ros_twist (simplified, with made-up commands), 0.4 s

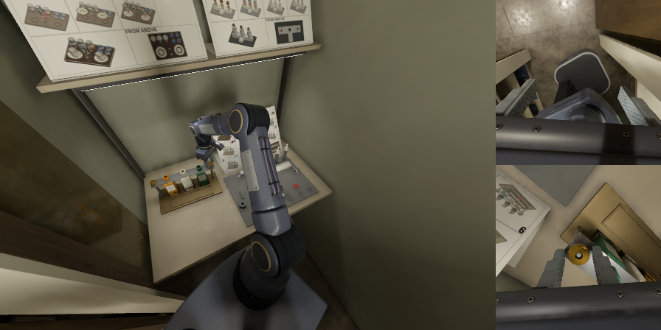R 571 -329 146, -1 0 -100, -42 91 0, 37. L 169 385 390, 0 0 -100, 82 -57 0, 110. Base. Head -45 48. Camera 27 -56 779, 47 -47 -75, -71 -70 0

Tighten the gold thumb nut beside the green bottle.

right_twist: {linear: {x: 0.001, y: 0.002, z: -0.002}, angular: {x: 0.00, y: 0.00, z: 0.74}}
right_gripper: {position: 0.037}
left_twist: {linear: {x: 0.000, y: 0.000, z: 0.000}, angular: {x: 0.00, y: 0.00, z: 0.00}}
left_gripper: {position: 0.110}
cmd_vel: {linear: {x: 0.000, y: 0.000}, angular: {z: 0.000}}
head: {pan: 0.00, tilt: 0.00}
